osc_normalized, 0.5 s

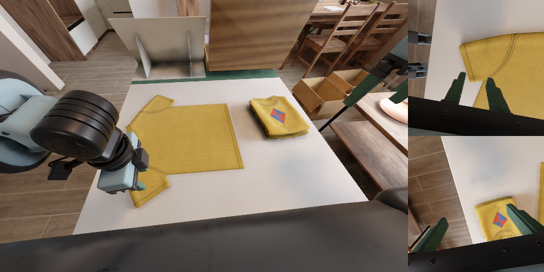R 419 -429 1036, 0 0 -100, 0 100 0, 110. L 339 143 894, 0 0 -100, 100 8 0, 39. Base. Head -6 54. Camera 205 -7 1243, 58 -6 -81, -10 -100 0

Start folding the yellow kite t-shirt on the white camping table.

[0.000, 0.000, 0.000, 0.000, 0.000, 0.000, -1.00, -0.043, 0.062, -0.094, -0.002, 0.000, -0.170, 0.35, 0.000, 0.000, 0.000, 0.000, 0.000]
